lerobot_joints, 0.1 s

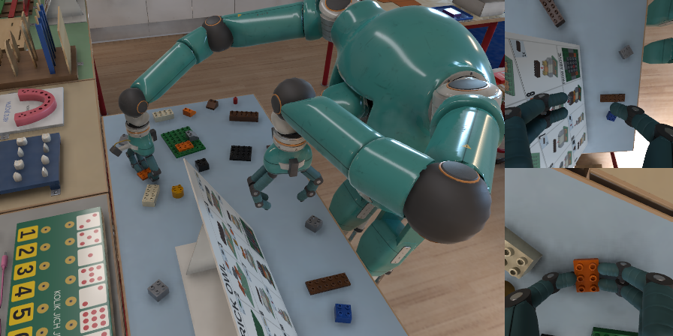R joints 84 46 -79 61 88 -72 100, 594 -232 0, 0 1 -100, 41 -91 -1, 27, tips 0 -24 129, 12 19 131, -12 19 131. L joints 102 71 -74 132 -81 84 -104, 352 162 202, 0 0 -100, -99 13 0, 56, tips 0 37 134, 12 -36 136, -12 -36 136. Torso joints 451. Base. Camera 618 707 804, -26 -71 -65, -95 32 3
{"right_j1.pos": 84.0, "right_j2.pos": 45.7, "right_j3.pos": -78.7, "right_j4.pos": 61.3, "right_j5.pos": 87.5, "right_j6.pos": -71.9, "right_j7.pos": 99.7, "right_grip.pos": 21, "right_thumb_x.pos": 0.0, "right_thumb_y.pos": -24.5, "right_thumb_z.pos": 129.3, "right_index_x.pos": 11.5, "right_index_y.pos": 19.2, "right_index_z.pos": 130.9, "right_middle_x.pos": -11.5, "right_middle_y.pos": 19.3, "right_middle_z.pos": 130.9, "left_j1.pos": 101.7, "left_j2.pos": 71.1, "left_j3.pos": -74.3, "left_j4.pos": 132.0, "left_j5.pos": -81.1, "left_j6.pos": 84.3, "left_j7.pos": -104.0, "left_grip.pos": 44, "left_thumb_x.pos": 0.0, "left_thumb_y.pos": 37.2, "left_thumb_z.pos": 134.5, "left_index_x.pos": 11.5, "left_index_y.pos": -36.0, "left_index_z.pos": 135.8, "left_middle_x.pos": -11.5, "left_middle_y.pos": -36.0, "left_middle_z.pos": 135.8, "t1.pos": 450.5, "forward.pos": 0.0, "left.pos": 0.0, "turn_left.pos": 0.0}

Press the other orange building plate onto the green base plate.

{"right_j1.pos": 83.3, "right_j2.pos": 49.5, "right_j3.pos": -78.3, "right_j4.pos": 66.2, "right_j5.pos": 87.3, "right_j6.pos": -72.0, "right_j7.pos": 101.7, "right_grip.pos": 8, "right_thumb_x.pos": 0.0, "right_thumb_y.pos": -20.7, "right_thumb_z.pos": 128.4, "right_index_x.pos": 11.5, "right_index_y.pos": 16.2, "right_index_z.pos": 130.2, "right_middle_x.pos": -11.5, "right_middle_y.pos": 16.3, "right_middle_z.pos": 130.2, "left_j1.pos": 101.8, "left_j2.pos": 71.0, "left_j3.pos": -74.3, "left_j4.pos": 132.1, "left_j5.pos": -81.0, "left_j6.pos": 84.3, "left_j7.pos": -103.9, "left_grip.pos": 45, "left_thumb_x.pos": 0.0, "left_thumb_y.pos": 37.2, "left_thumb_z.pos": 134.2, "left_index_x.pos": 11.5, "left_index_y.pos": -35.8, "left_index_z.pos": 136.3, "left_middle_x.pos": -11.5, "left_middle_y.pos": -35.8, "left_middle_z.pos": 136.3, "t1.pos": 450.4, "forward.pos": 0.0, "left.pos": 0.0, "turn_left.pos": 0.0}
